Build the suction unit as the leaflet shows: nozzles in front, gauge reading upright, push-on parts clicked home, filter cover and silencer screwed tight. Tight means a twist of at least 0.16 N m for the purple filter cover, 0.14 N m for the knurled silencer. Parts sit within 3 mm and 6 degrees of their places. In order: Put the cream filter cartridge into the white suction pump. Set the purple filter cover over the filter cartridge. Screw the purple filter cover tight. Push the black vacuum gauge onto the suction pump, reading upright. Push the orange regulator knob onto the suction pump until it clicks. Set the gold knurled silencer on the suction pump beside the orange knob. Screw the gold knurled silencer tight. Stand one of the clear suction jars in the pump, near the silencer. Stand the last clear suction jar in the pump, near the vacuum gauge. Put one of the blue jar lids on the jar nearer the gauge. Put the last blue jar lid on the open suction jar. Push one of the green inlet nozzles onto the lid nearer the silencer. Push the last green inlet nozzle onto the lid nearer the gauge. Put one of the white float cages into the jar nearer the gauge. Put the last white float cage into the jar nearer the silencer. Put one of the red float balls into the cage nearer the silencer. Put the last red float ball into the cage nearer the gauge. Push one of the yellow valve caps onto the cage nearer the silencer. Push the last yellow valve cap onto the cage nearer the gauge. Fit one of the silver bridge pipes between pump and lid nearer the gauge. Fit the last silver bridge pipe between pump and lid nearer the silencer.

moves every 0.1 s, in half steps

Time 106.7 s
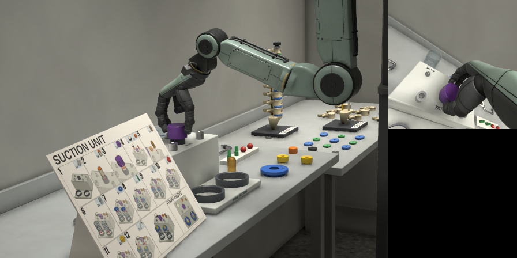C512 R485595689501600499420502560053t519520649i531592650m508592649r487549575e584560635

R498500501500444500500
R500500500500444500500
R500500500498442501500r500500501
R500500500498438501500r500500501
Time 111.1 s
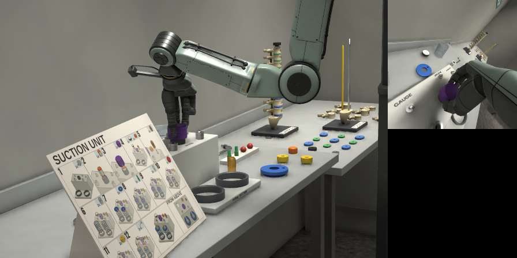C512 R485595689501600500523500597046t520523649i531589650m508588650r487552567e563560642

R500500500498468501500t500499500
R500500500498448501500i500501500m500501500
R500500500498428501500t500499500m500501500
R502500499500424500500t500497500i500502500m500503500
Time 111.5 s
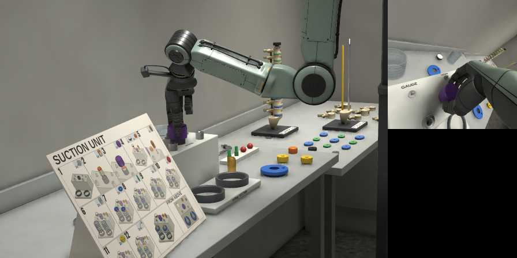C512 R485596689502600499485501599050t520522649i531591650m508591650r487552567e574561640

R503500500501430502500
R501500502500434503500r500500501
R500500500500438503500t499500500r500498506
R500500500498442501500t500501500i499499500m500499500
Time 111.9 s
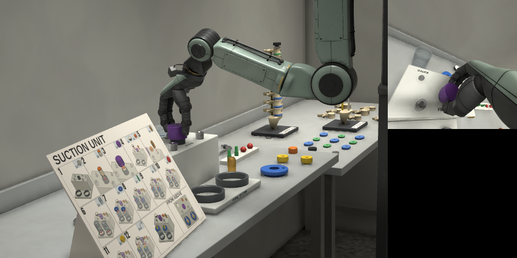C512 R485595689502600500443501582054t520519649i531593650m508593650r487552568e583561636

R500500500498444501500r500499506
R498500501498444501500r500499506
R500500500498444501500r500499506
R501500502498444501500r500499504
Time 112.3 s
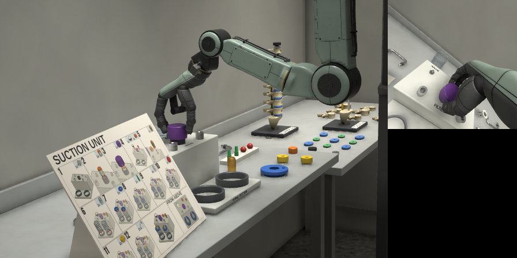C512 R485596689502600499413502549053t520520649i530592650m508592650r487549576e583561635

R501500502498442501500
R500500500500438500500
R498500501500436500500
R498500501498434501500
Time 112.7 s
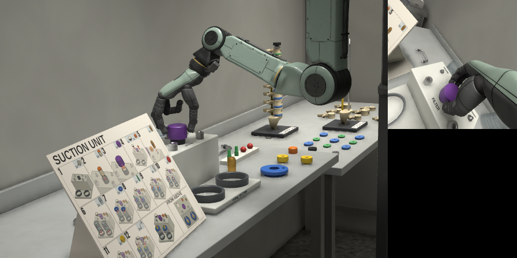C512 R485595689501600500400501505053t520520649i530592650m508592650r487549579e577561639

R498500501497428500500
R500500500499420498500r500500501
R500500500499412498500
R498500501499414498500
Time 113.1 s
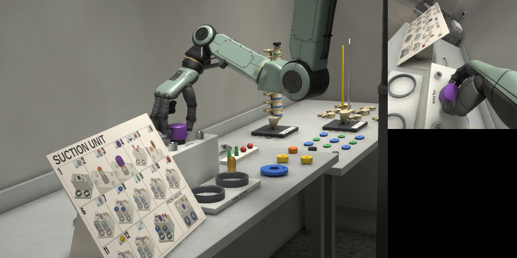C512 R485596689500600500419500442053t520520649i530592650m508592650r487549580e565559651

R498500501499448498500
R500500500499482498500
hold
hold
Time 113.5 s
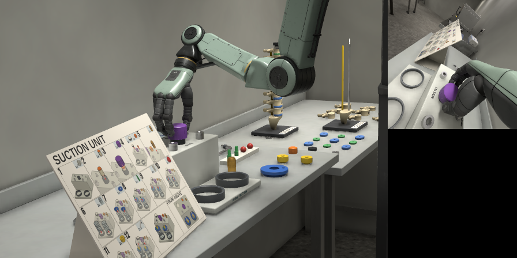C512 R485595689501600500435500424053t520520649i530592650m508592650r487549580e559558656

hold
hold
hold
hold
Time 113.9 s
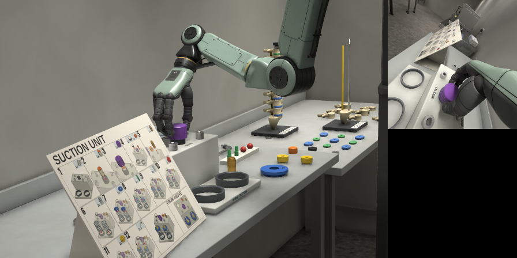C512 R485596689501600500435500424053t520520649i530592650m508592650r487549580e559558656

R500500500
hold
hold
R500500500500504500500t500504500i500495500m500495500
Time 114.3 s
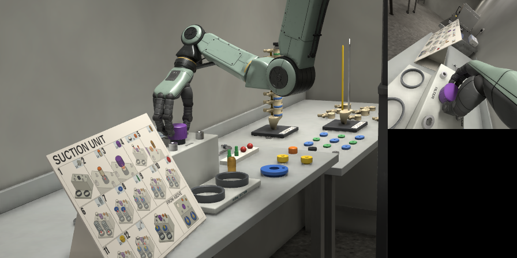C512 R485596689501600500435500424053t520520649i530592650m508592650r487549580e559558657

R500500500500512500500t500506500i500494500
R502500499500544500500t500501499i500498499m500499499
R502502499502576499500t501519496i499491498m499492497r500500498
R502500499502586499500t503536490i498483496m499484494r500500496
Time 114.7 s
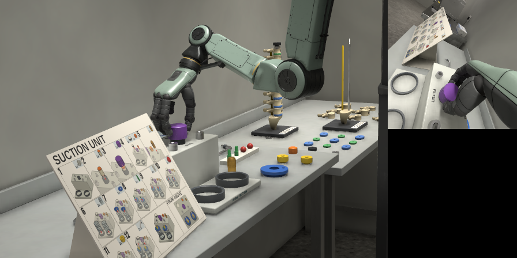C512 R485596689502600499414501449047t519522648i531588650m508589650r487549580e566560650

R502500499501582502500t505548483i498476494m499477492
R500500500501578502500t506545484i498477494m500479492r500500496
R499498498503570500500t506543486m500479493r500500497
R499498498503564500500t505539488i497480495m499481494r500500497
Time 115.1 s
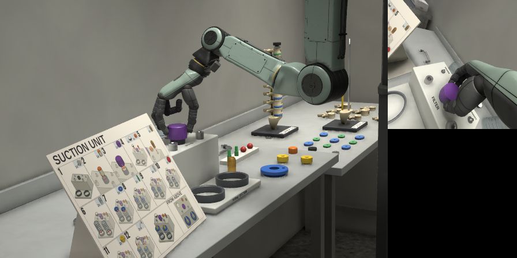C512 R485596689502600499400502506045t519524648i531588650m509588649r487549574e577561638

R499498498503562500500t505532491i497483496m499484495r500501497
R499498498503560500500t504525494i498487497m499488497r500501497
R500498500503558500500t503518497i499491499m500492498r500501497
R500500500501556502500t502512498i499493499m500494499r500501497
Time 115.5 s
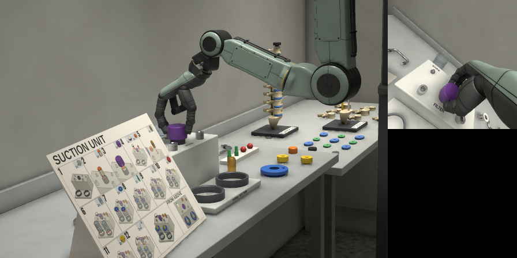C512 R485596689501600499414501550046t520523649i531588650m508588650r487550571e584560635

R499500498500556500500t502511498i499494499m500495499r500501497
R499500498502558499500t502514498i499493499m500494499r500501498
R499500498502560499500t502520496i499489498m500490497r500501499
R499500498500560500500t503528494i498486497m500487496
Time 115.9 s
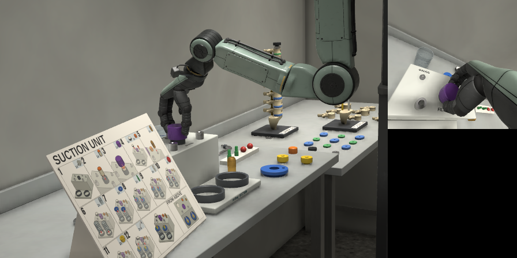C512 R485596689501600500444501583046t520523649i531588650m508588650r487551568e583561637

R499500498500562500500t503528493i498485497
R499500498500568497500m500486496
R500500500500574497500t504527494m500487496
R500500500500572497500t503526494i498486497
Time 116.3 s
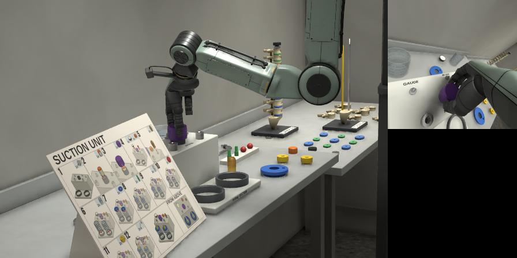C512 R485596689500600500492500600045t520523649i531588650m508588650r487551568e573561640

R499500498500560497500
R499500498500544497500t503524495i498487498m499488497
R500500500499522498500
Rt503523495
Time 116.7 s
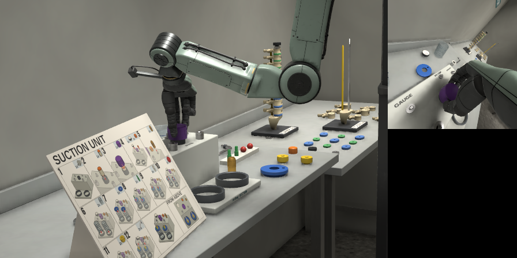C512 R485596689501600500526500597045t519523649i530588650m508588650r487551568e563560642

Rt503522496i499488498m500489497
Rt503521496m500490497
Rt502514498i499492499m500493498
R500500500500498500500t500503500i500498500m500498500
R500500500500490500500t499500500i500501500m500501500
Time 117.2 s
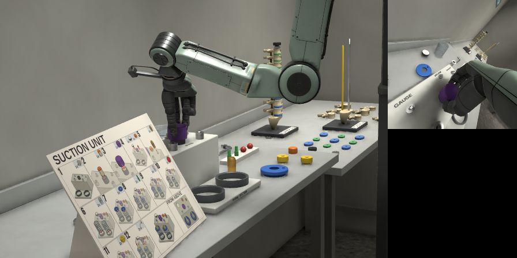C512 R485596689501600500525500597047t520522649i531588651m508588650r487551568e563560642

R499500498500478500500t500500499
R500500500500464500500t500500499i500501500m500501500
R500500500500442500500t500499500m500501500
R502500499498426501500t500497501i499503500m500503500
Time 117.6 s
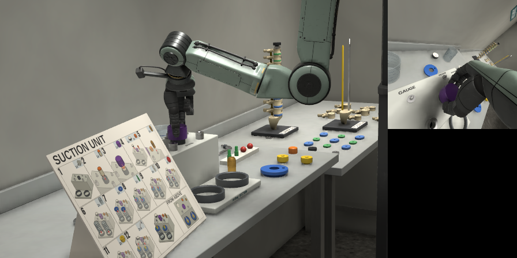C512 R485596689502600500496500600050t520521648i531590651m508590650r487551568e571561641

R503500500498426501500
R503500500498432501500t500499500
R500500500500436503500t500501500r500498504
R498500501500438503500i501499499m500500499r500497507
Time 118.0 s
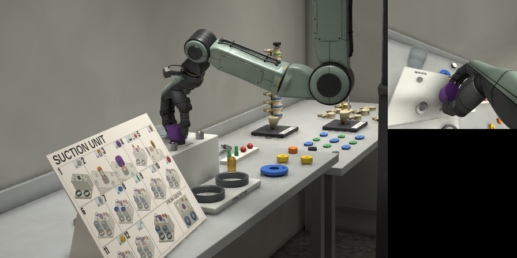C512 R485596689502600499446502584055t520519649i530593651m508593650r487551569e582561637

R500500500498442501500m500499499r500497508
R500500500498444501500t500501500r500499507
R500500500500444503500r500500505
R501500502500444503500
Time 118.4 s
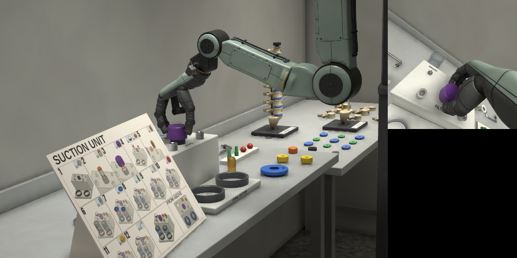C512 R485596689502600499418502557053t520520649i531592650m508592650r487548577e584560635

R501500502500444500500
R498500501500442500500r500500501
R498500501498438501500m501500500
R500500500497436500500
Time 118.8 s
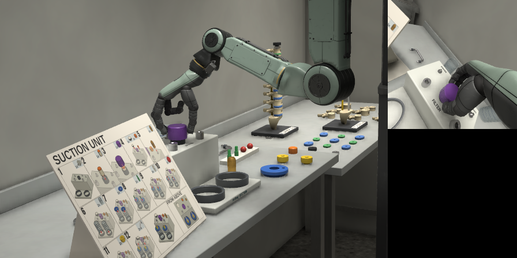C512 R485596689501600500400501509053t520520649i531592650m508592650r487548580e579561637

R500500500499432498500
R498500501499426498500
R498500501499418498500
R500500500499412498500
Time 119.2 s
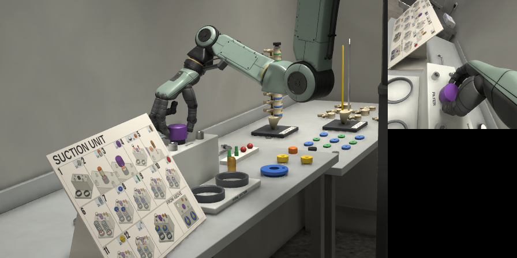C512 R485596689501600500408501462053t520520649i531592650m509592650r487548580e567560648

R501500502497420500500
R500500503499454498500
R500500500499486498500
hold
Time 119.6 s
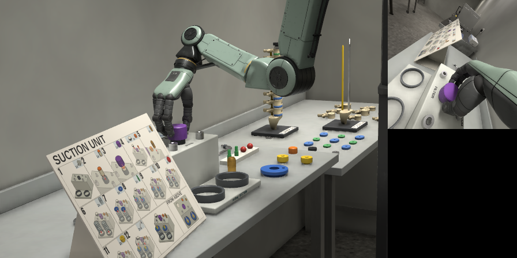C512 R485596689501600499435500424053t520520649i531592650m509592650r487548580e560558656

hold
hold
R498500501502504499500t499501499
R498500501502512499500t499505499i500496500m500496500
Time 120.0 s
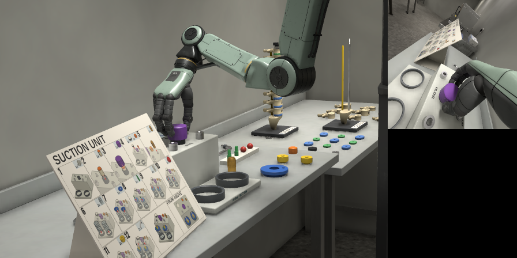C512 R485596689501600499434500425053t520520649i531592650m509592650r487548580e560558656

R502500499500544500500t500505500
R503500497500576500500t500499500i500496500m500495500
R503500497502586499500t502513498i499495499m499495498r500500499
R502500499503580500500t504533491i498485497m499485495r500500497
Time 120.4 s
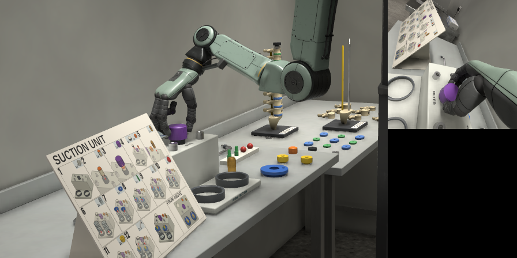C512 R485596689502600499407501464048t519522648i531589650m508589650r487548580e569560647

R500500500501576502500t506550481i497476493m499476491r500500496
R500500500501570502500t506550481i497476493r500500496
R500500500503564500500t505548482i497475494m499476492r500500496
R500500500503562500500t504544485i498477495m499478493r500500497
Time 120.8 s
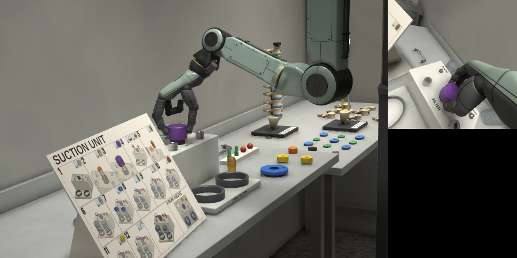C512 R485596689502600499401502517044t520525648i531588649m508588649r487548575e579561637

R500500500503560500500t503538488i498481496m500482494r500501497
R500500500502558499500t502531492i498485497m501485496r500501497
R500500500500556500500t502523495i498489498m501489497r500501497
R500500500501556502500t501516497i499492499m500492498r500501497
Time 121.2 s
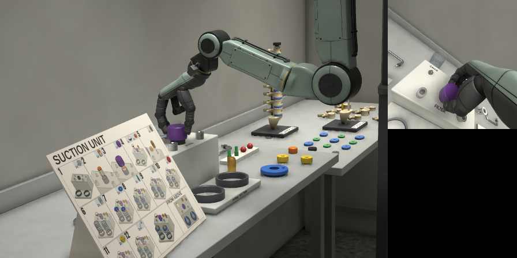C512 R485596689501600499419502558045t519524648i531587650m508588650r487549571e584560635

R502500499502558499500t501509499i499496499m500495499r500501497
R502500499502560499500t501508499m500496499
R500502500500560500500t501512498i498494499m500493498r500502499
R500500500500562500500t501519496i498490498m500490497r500501500
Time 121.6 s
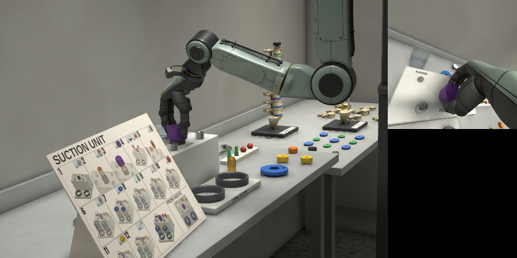C512 R485596689501600500448501585046t519523649i531588650m508589650r487550568e582561637

R500500500500568497500t502528493i498486497m500486495
R500500500500574497500t503531492i498484497m500484495
R500500500502572499500
R500500500502560499500
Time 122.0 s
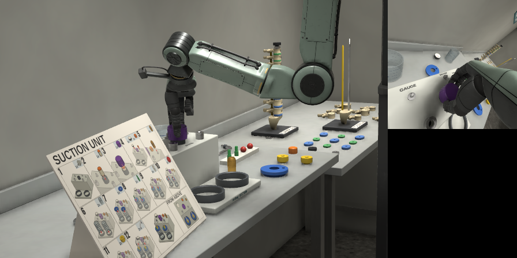C512 R485596689501600500505500600045t519524648i531588650m508588650r487551568e569561641

R500500500500544500500t502529493i498485497m499485496
R500500500499524498500t502528493i498486497m499486496
Rt502526494i498487497m500487496r500500499
Rt502523495i498488498m500488497
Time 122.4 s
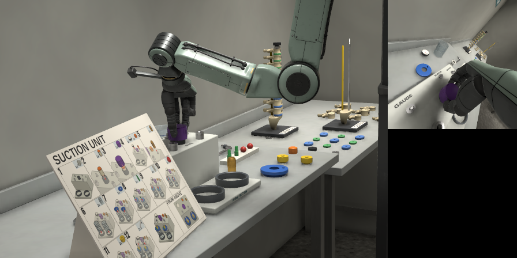C512 R485596689501600499526500597045t519524648i531588650m508588650r487551568e562560642

R502500499t502522496i498489498m500489497
Rt501515498i499492499m500492498
R502500499500496500500t500504499i500498499m500498499
R502500499500492500500t500500499i500500499m500500499
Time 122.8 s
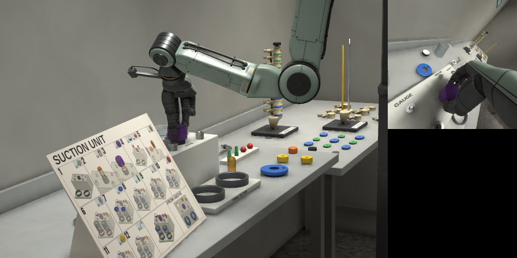C512 R485596689501600499524500597047t520523649i532589650m508589650r487551567e563560642

R502500499500480500500t499499500i500501500m500501500
R500500500500466500500
R500500500498444501500t499499500m500501500
R500500500498426501500t500498500i500502500m500502500
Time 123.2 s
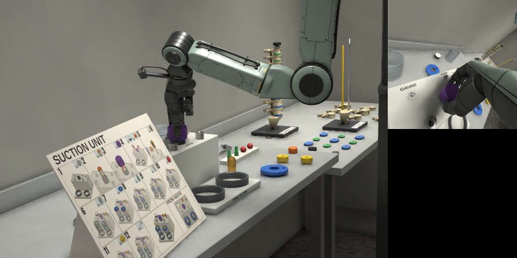C512 R485596689502600499490502600050t519521649i532590650m508591650r487551567e570561641

R503500500500426503500t500498500m500502500
R500500500500432503500m500501500
R500500500500434503500r500499502
R500500500500438503500i499500500r500498506
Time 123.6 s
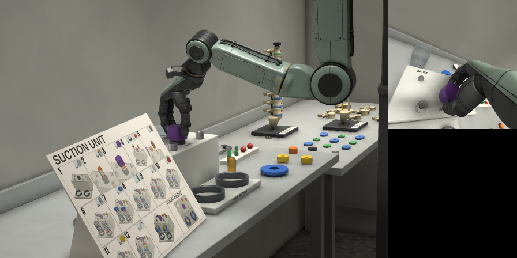C512 R485596689502600499442502581053t519520649i532592650m508592650r487551568e582561637

R500498500500442503500t500501500r500499506
R500498500500444503500r500499507
R501500502498444501500r500499506
R500500503500444500500r500499505
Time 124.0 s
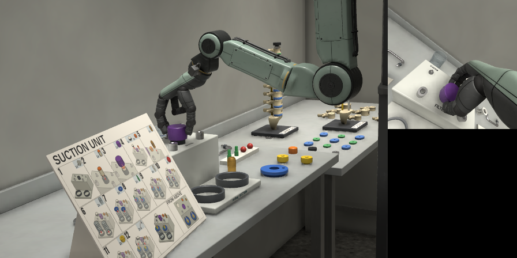C512 R485596689501600499413501548053t520521649i531592650m508592650r487549577e584560635

R498500501500442500500
R500500500498442501500r500500502
R500500500498440501500
R500500500500436500500
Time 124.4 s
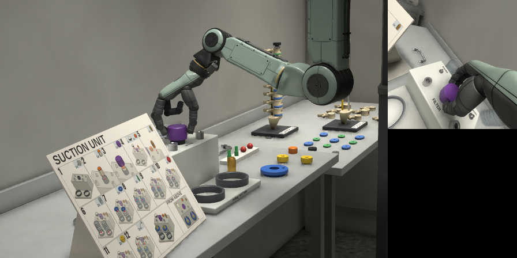C512 R485596689501600500400501504052t520521649i531592650m508592650r487549579e579561637

R500500503499432498500
R498502501499426498500
R498500501497420500500
R498500501497412500500
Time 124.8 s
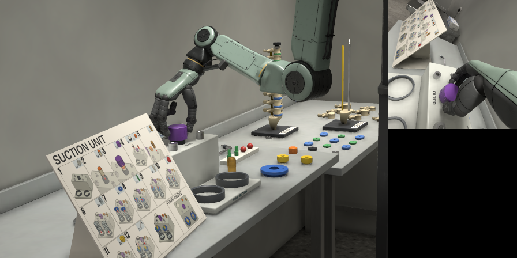C512 R485596689500600500415500448053t520521649i531592650m508592650r487549580e568560648

R498500501499418498500
R500500500499450498500
hold
R502500499
